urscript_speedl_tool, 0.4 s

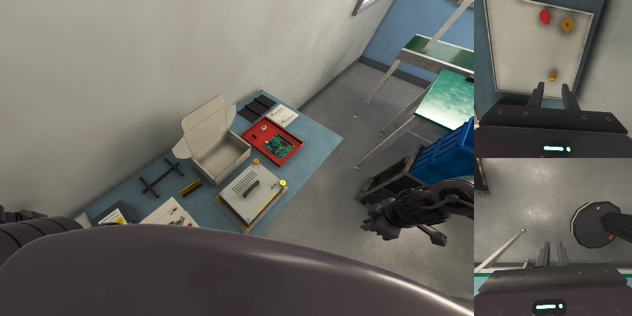R 439 610 115, -1 100 0, -63 -1 -77, 12. L -654 666 98, 0 100 0, -75 0 66, 36. Base. Head 10 58. Camera 742, 0 85 53, 100 0 0

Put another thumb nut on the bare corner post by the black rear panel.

speedl(in_tool([-0.001, 0.000, 0.000, 0.00, 0.00, 0.00]), a=5) # right
rq_move(226) # right
speedl(in_tool([0.005, -0.018, 0.005, -0.01, 0.15, 0.39]), a=5) # left
rq_move(166) # left
set_base([0.000, 0.000, 0.000])
set_head([0.00, 0.00])
